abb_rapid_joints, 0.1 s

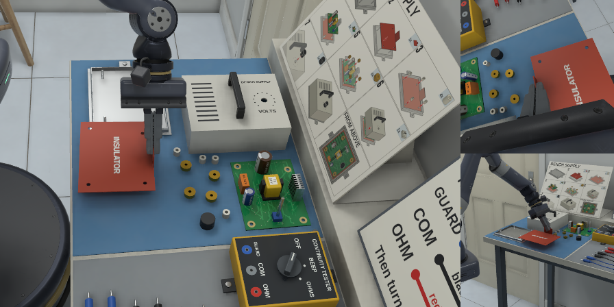R joints 1 36 91 -44 52 -77, 533 -126 62, 14 -54 -83, -97 -25 0, 1. Torso joints 460. Base. Camera 654 -848 886, 1 67 -74, 98 12 13
MoveAbsJ [0.6,36.3,91.0,-43.8,51.7,-77.4], vmax, fine, tool0;
g_MoveTo 0.8;
Set_torso [460.2];
Set_base [0.0,0.0,0.0];

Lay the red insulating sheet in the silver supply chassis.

MoveAbsJ [-6.2,35.1,92.0,-42.5,55.2,-73.2], vmax, fine, tool0;
g_MoveTo 0.0;
